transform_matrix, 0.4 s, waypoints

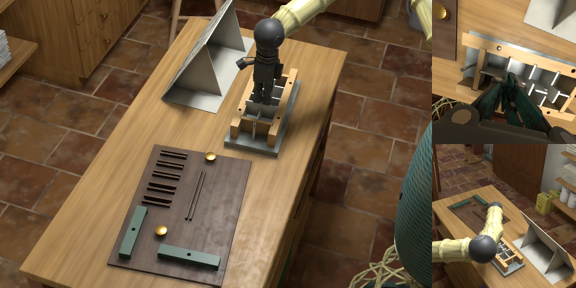R 638 -261 120, 1 1 -100, 1 -100 -1, 3. Camera 345 1178 1415, 20 -67 -72, -95 -31 2
matrix: 1.000 0.014 0.007 0.638 0.014 -1.000 0.014 -0.261 0.007 -0.014 -1.000 0.120; gripper: 0.003

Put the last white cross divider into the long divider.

matrix: 1.000 0.015 0.007 0.637 0.015 -1.000 0.018 -0.262 0.007 -0.018 -1.000 0.108; gripper: 0.000
